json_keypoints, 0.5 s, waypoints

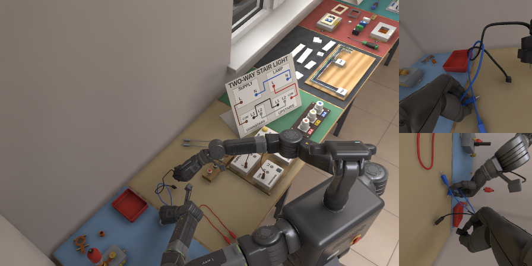R 546 300 110, 66 49 -57, -59 81 0, 0, tips 15 37 124, 16 58 125, 7 45 63, -10 43 56, -22 42 51. L 437 391 16, 28 -20 -94, -57 -82 0, 5, tips 16 -33 123, 16 -62 124, 6 -43 73, -10 -40 65, -21 -39 59. Base. Camera -217 588 1379, 55 -30 -78, -51 -86 -3
{"right": {"points": [467.0, 241.4, 179.3, 551.9, 291.8, 110.3, 540.0, 307.9, 110.4], "thumb": [15.0, 36.5, 124.0], "index": [15.9, 57.8, 124.9], "middle": [6.6, 45.1, 62.8], "ring": [-10.4, 42.6, 55.8], "little": [-22.0, 41.9, 50.7]}, "left": {"points": [404.1, 414.4, 128.3, 430.2, 380.6, 15.5, 444.6, 401.1, 15.5], "thumb": [15.5, -32.8, 123.4], "index": [15.5, -62.5, 124.1], "middle": [6.4, -43.2, 73.0], "ring": [-9.7, -40.0, 65.2], "little": [-21.3, -39.1, 58.6]}, "base": [0.0, 0.0, 0.000]}

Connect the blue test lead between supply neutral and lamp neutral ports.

{"right": {"points": [466.0, 242.1, 179.3, 550.8, 292.5, 110.4, 539.0, 308.6, 110.4], "thumb": [17.0, 53.7, 117.8], "index": [18.7, 41.8, 118.6], "middle": [6.6, 45.2, 62.8], "ring": [-10.6, 42.8, 55.6], "little": [-21.3, 41.0, 51.5]}, "left": {"points": [403.4, 415.2, 126.5, 428.1, 378.9, 13.8, 445.8, 404.0, 13.8], "thumb": [15.3, -28.7, 124.2], "index": [14.2, -64.3, 125.2], "middle": [5.9, -43.1, 74.5], "ring": [-9.9, -40.0, 66.3], "little": [-20.8, -39.0, 60.0]}, "base": [0.0, -0.1, 0.000]}
